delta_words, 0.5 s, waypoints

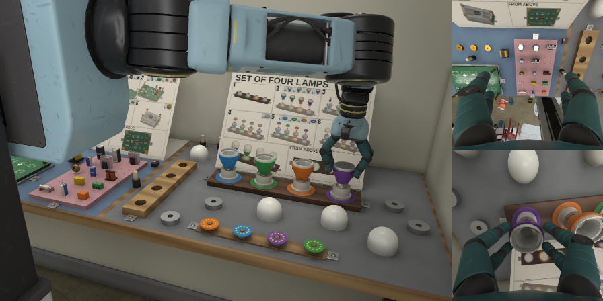R 293 375 822, -1 100 0, -90 -1 43, 49, tips 19 -33 131, 19 32 130, -19 32 131, -19 -33 131. L -373 221 1000, 0 100 0, 94 0 -33, 112, tips 19 66 131, 19 -66 131, -19 -66 131, -19 66 131. Base. Camera 469, 0 38 93, 100 -1 0

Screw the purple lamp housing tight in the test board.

R near 1 tipaway 1 ccw 70 open 1t500500500i500500500m500501501r500500500 L right 0 tipaway 0 B500500500
